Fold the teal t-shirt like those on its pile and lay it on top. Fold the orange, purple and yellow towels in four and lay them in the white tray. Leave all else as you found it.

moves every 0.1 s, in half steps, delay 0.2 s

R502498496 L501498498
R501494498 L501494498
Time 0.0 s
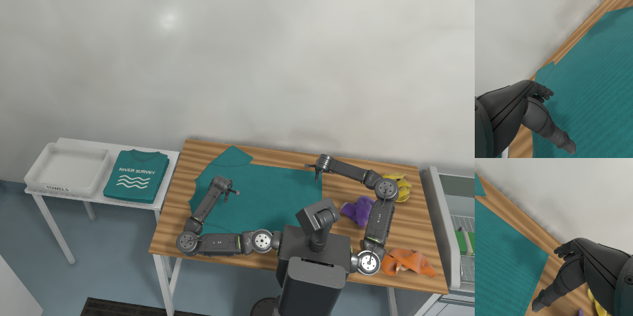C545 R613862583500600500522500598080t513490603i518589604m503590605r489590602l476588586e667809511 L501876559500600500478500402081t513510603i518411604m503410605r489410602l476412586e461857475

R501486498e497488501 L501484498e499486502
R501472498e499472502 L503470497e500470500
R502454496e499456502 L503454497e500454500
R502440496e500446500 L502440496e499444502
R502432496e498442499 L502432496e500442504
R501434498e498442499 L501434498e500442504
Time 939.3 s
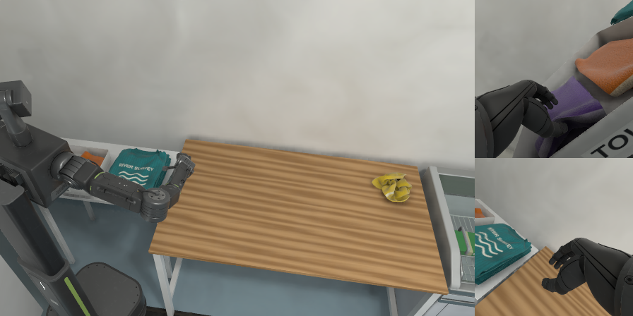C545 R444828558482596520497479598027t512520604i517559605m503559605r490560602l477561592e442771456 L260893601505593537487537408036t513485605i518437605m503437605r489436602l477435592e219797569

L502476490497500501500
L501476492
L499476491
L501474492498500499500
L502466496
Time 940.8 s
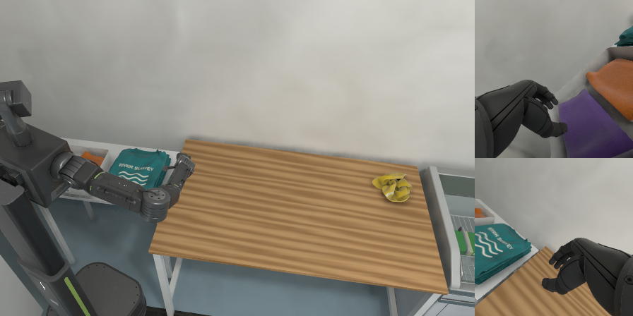C545 R444828558482596520497479598027t512520604i517559605m503559605r490560602l477561592e442771456 L260869601504595531487531406036t513485605i518437605m503437605r489436602l477435592e212776571

hold
hold
L526510515496502500500t500502500i500497500m500497500r500497500l500497500
L550520532491504501500t500508500i500492500m500492500r500492500l500492500
L568528546488504502500t500513500i500487500m500486500r500487500l500488499
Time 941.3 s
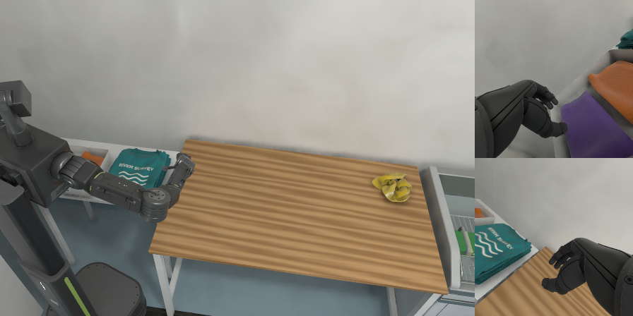C545 R444828558482596520497479598027t512520604i517559605m503559605r490560602l477561592e442771456 L261867602504595530487531406036t513485605i518437605m503437605r489436602l477435592e212774571

L574532550487504501500t500517500i500485500m500483500r500484500l500486497
L575532553486504503500t500518499i500485500m500482500r500482500l500487495
L575532553486504503500t500514499i500489500m500486500r500488500l500490495
L575530553487504501500r500493499e538544529
L576530551487504501500i500496499r500496499
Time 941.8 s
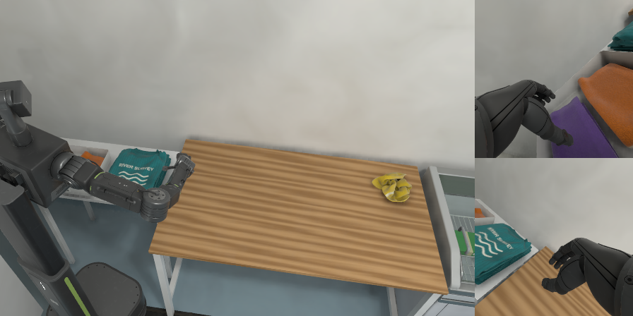C545 R444828558482596520497479598027t512520604i517559605m503559605r490560602l477561592e442771456 L273873612503598522484522404076t513505605i518417605m503416606r489416603l477417588e215782574

L578530552487504501500
L576532551486504503500
L575532553486504503500
L572532550488504502500
L554530536491504501500
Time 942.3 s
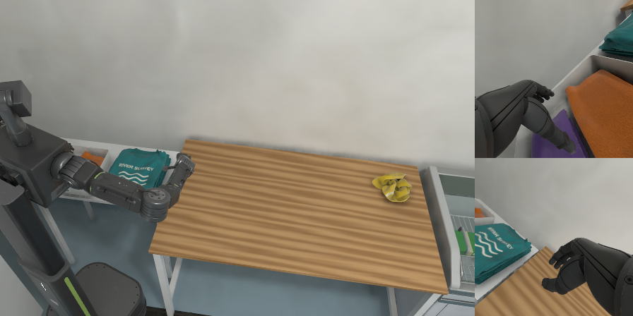C545 R444828558482596520497479598027t512520604i517559605m503559605r490560602l477561592e442770456 L288880623502599512481512402081t513510603i518412605m503410606r489410602l477414587e225793580

L532530518
L515530506497500501500
L507530499
L505530498497500501500
L505532498
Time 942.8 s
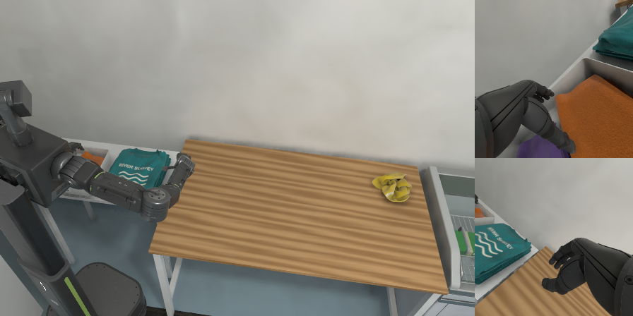C545 R444828558482596520497479598027t512520604i517559605m503559605r490560602l477561592e442770456 L297886629501600506479506402081t513510603i518412605m503410606r489410602l477414587e233800583

L504532500
L505532498
L505530498
L505530498497500501500
L505530498
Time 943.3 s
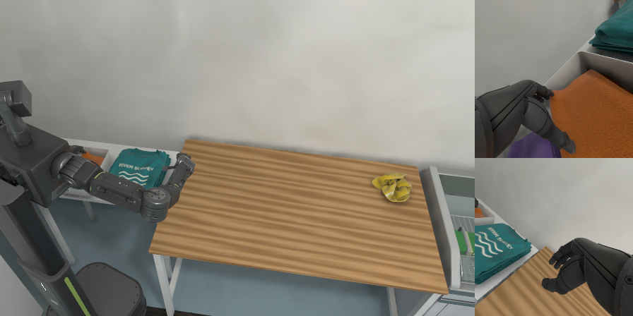C545 R444828558482596520497479598027t512520604i517559605m503559605r490560602l477561592e442770456 L298892629501600505479505402081t513510603i518412605m503410606r489410602l477414587e237804583

L505528498
L501522498
L496514498
L494508498
L494506498
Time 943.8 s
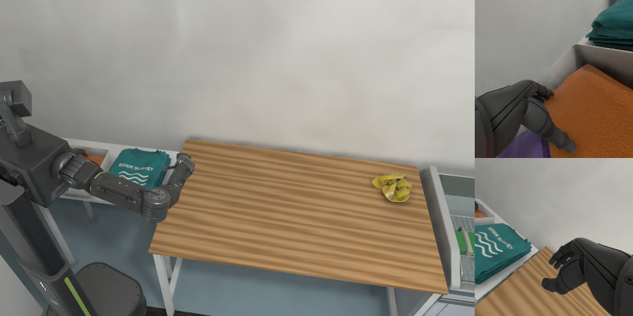C545 R444828558482596520497479598027t512520604i517559605m503559605r490560602l477561592e442770456 L298898629501600504479504402081t513510603i518412605m503410606r489410602l477414587e240807583

L492504499
L492504499
hold
hold
hold
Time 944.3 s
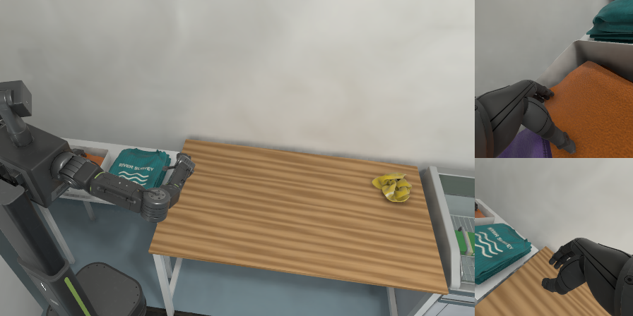C545 R444828558482596520497479598027t512520604i517559605m503559605r490560602l477561592e442770456 L296899629501600504479504402081t513510603i518412605m503410606r489410602l477414587e239807582

hold
L502490496
L502478496e488478508
L502470496
L500466494
L502466494
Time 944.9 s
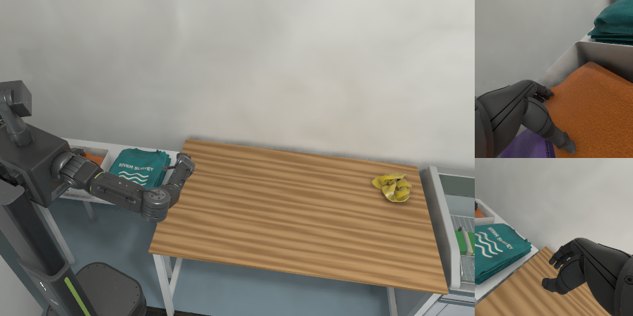C545 R444828558482596520497479598027t512520604i517559605m503559605r490560602l477561592e442770456 L296897629501600504479504402081t513510603i518412605m503410606r489410602l477414587e238806582

L500464494
L502454486503506499500
L499444476505512498500
L500436468508518497500
L500432463508520497500
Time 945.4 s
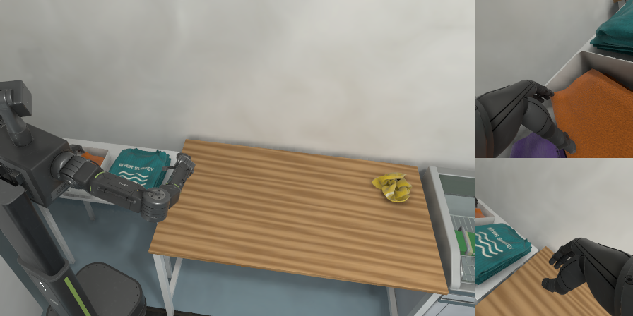C545 R444828558482596520497479598027t512520604i517559605m503559605r490560602l477561592e442770456 L296889628501600504478505403081t513510603i518412605m503410606r489410602l477414587e235802583

L500432463510520498500
L502432464510520498500
L502432464510520498500
L502432464508520497500
L500432463509520495500
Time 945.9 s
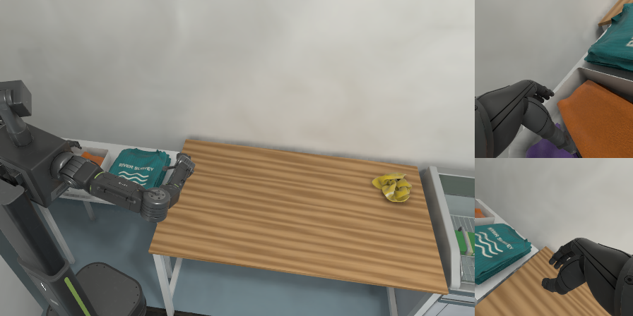C545 R444828558482596520497479598027t512520604i517559605m503559605r490560602l477561592e442770456 L296875622504599510465511407081t513510603i518412605m503410606r489410602l477414587e227793582

L501434466509518495500
L502452475
hold
hold
L502500496500502500500
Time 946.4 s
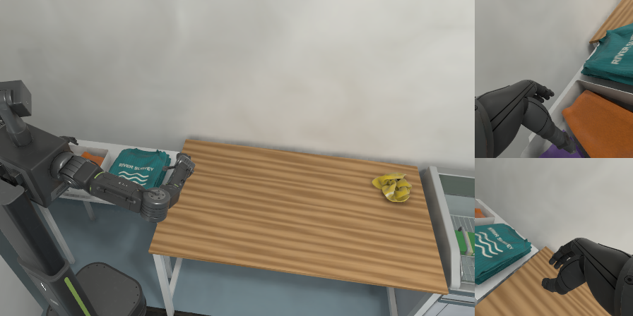C545 R444828558482596520497479598027t512520604i517559605m503559605r490560602l477561592e442770456 L296862616508599515455517412081t513510603i518412605m503410606r489410602l477414587e220784579

L502500496
hold
hold
L534482506499512497500t500491501i500506500m500506499r500507500l500505503
L565464516497522497500t500485501i500511500m500511499r500512500l500509504
